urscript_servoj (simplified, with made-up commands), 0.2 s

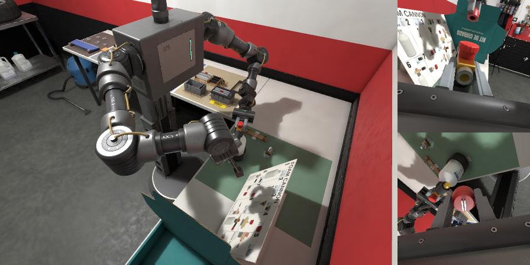R joints 84 37 -81 94 -74 23 161, 515 -149 303, -19 54 -82, -24 -84 -50, 37. L joints 47 47 -102 109 25 13 -132, 448 68 222, 36 -93 1, -93 -36 -1, 26. Torso joints 919. Base. Camera 730 -565 907, -45 51 -73, 76 64 -1
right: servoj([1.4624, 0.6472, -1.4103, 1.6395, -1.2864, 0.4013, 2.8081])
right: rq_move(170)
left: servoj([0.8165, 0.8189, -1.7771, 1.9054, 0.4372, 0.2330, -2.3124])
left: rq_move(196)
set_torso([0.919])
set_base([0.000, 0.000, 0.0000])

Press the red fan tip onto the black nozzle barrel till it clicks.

right: servoj([1.4613, 0.6431, -1.4087, 1.6423, -1.2846, 0.3975, 2.8143])
right: rq_move(192)
left: servoj([0.8054, 0.8465, -1.7722, 1.9174, 0.4469, 0.2263, -2.3122])
left: rq_move(255)
set_torso([0.920])
set_base([-0.003, 0.000, -0.0186])
